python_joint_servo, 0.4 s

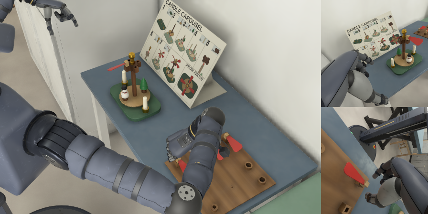R joints 13 81 -18 101 115 -95 -145, 374 -402 829, 32 28 -91, -86 49 -15, 23, tips 15 20 124, 15 73 126, 6 43 74, -10 40 66, -21 39 60. L joints 61 46 -29 89 97 -84 -2, 562 214 1031, -15 -41 -90, -74 66 -17, 59, tips 15 3 125, 15 -97 125, 6 -44 74, -10 -40 66, -22 -39 60. Torso joints 596. Base. Camera -324 -739 1838, 61 36 -71, 50 -87 -1
right.servo_j([0.223, 1.406, -0.309, 1.766, 1.999, -1.660, -2.538])
right.gripper.move(0.023)
right.move_thumb(0.015, 0.020, 0.124)
right.move_index(0.015, 0.073, 0.126)
right.move_middle(0.006, 0.043, 0.074)
right.move_ring(-0.010, 0.040, 0.066)
right.move_little(-0.021, 0.039, 0.060)
left.servo_j([1.072, 0.805, -0.501, 1.552, 1.694, -1.474, -0.043])
left.gripper.move(0.059)
left.move_thumb(0.015, 0.003, 0.125)
left.move_index(0.015, -0.097, 0.125)
left.move_middle(0.006, -0.044, 0.074)
left.move_ring(-0.010, -0.040, 0.066)
left.move_little(-0.022, -0.039, 0.060)
torso.move(0.596)
base.move(0.000, 0.000, 0.000)

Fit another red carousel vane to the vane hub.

right.servo_j([0.224, 1.392, -0.316, 1.767, 1.978, -1.654, -2.538])
right.gripper.move(0.019)
right.move_thumb(0.015, 0.024, 0.124)
right.move_index(0.015, 0.068, 0.126)
left.move_little(-0.021, -0.039, 0.060)
